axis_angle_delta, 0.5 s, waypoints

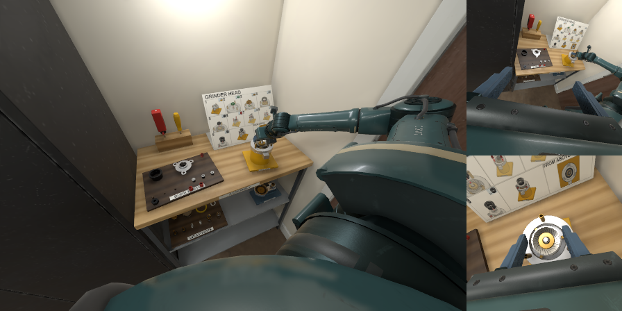R 479 -531 142, 59 -29 -76, -45 -89 0, 63. L 295 182 587, 54 -59 -60, -60 -77 21, 110. Base. Head -38 42. Camera 95 -52 573, 58 -46 -67, -62 -78 0

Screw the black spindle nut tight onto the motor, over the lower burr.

right position: 1.0 6.5 2.4; rotation: 0.26 0.65 0.72 10.1; gripper: 3.6
left position: 0.0 0.0 0.0
